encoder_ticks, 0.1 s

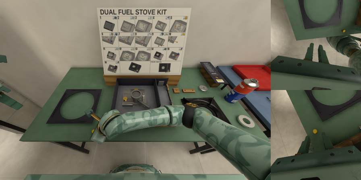R joints 60 0 -90 107 58 -82 55, 304 188 63, 16 56 -81, 96 -28 0, 39. L joints 145 94 -121 125 146 -133 62, 330 427 255, -1 0 -100, -34 -94 1, 16. Torso joints 315. Base. Head 0 50. Camera 152 0 546, 64 0 -76, 0 -100 0
2727,2048,1018,3263,2709,1119,2673,39,3699,3117,671,3473,3714,536,2754,16,315,0,0,2048,2048,2615

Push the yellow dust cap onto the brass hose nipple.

2719,2052,1013,3260,2696,1133,2663,39,3699,3117,670,3474,3713,536,2754,16,315,0,0,2048,2048,2615
